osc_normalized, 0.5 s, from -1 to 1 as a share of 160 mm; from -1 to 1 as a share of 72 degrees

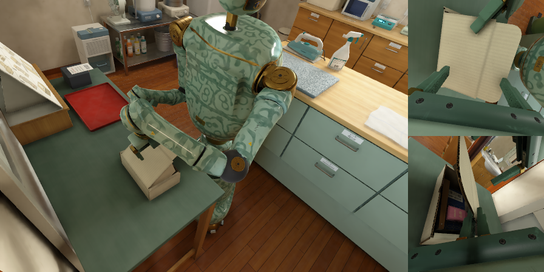R 420 -53 118, 48 81 -33, 57 -1 82, 6. L 423 50 178, -31 -15 -94, -95 3 31, 107. Base. Camera 712 505 785, -54 -45 -71, -73 68 12

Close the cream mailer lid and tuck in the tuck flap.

[0.000, 0.000, 0.000, 0.000, 0.000, 0.000, 1.00, -0.073, -0.305, -0.191, 0.103, 0.177, -0.044, -0.94, 0.000, 0.000, 0.000]
